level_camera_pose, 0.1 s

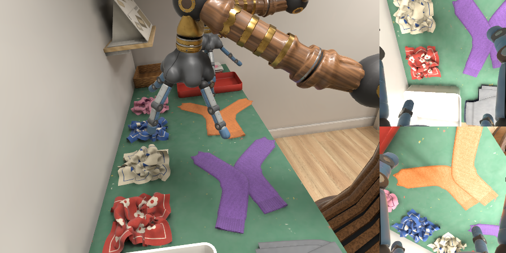R 54 420 1171, 0 100 0, 7 0 -100, 195, tips 0 -110 179, 145 0 159, 0 109 179, -145 0 159. L -50 328 606, -17 98 10, 71 5 70, 195, tips 0 110 179, 140 0 163, 0 -110 179, -143 0 160. Base. Camera 644, -5 52 85, 99 10 0
R513605543500600500507500400195t500500500i500500500m500500500r500500500 L488582401483598510571505570195t500500500i500500500m500500500r500500500 B500500500

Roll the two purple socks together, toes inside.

Ri502500499r498500499 L489584403484598511581506558195i506500494r496500496
